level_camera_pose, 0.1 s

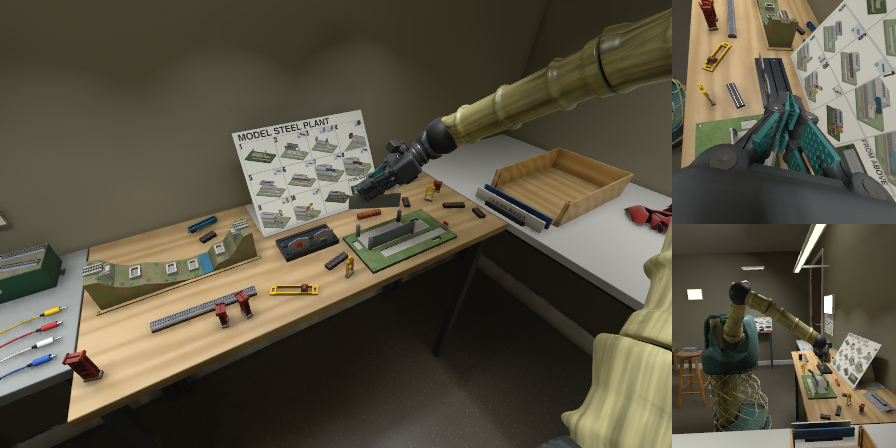R 80 423 692, -77 63 -6, -7 0 100, 2. Base. Head -22 38. Camera 574, 0 61 79, 100 0 0
R520606423423563494493500600002 B500500500 E500500

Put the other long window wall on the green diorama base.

R522606423425563482477500597000
